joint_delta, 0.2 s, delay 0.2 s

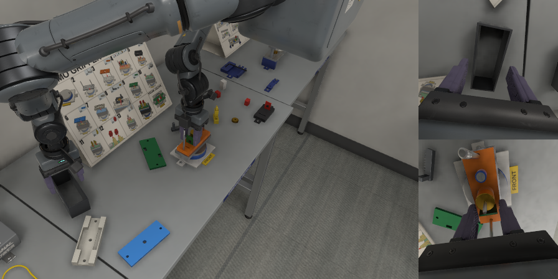R joints 59 0 -120 88 -60 -31 88, 243 22 82, 0 -1 -100, -100 0 0, 39. L joints 64 48 -115 78 -43 -9 101, 421 373 77, 1 1 -100, 33 95 1, 70. Torso joints 647. Base. Camera -190 706 858, 34 -64 -69, -84 -54 8

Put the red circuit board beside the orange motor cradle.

R526520525568451495546500 L500499500500500500500500 B500500500
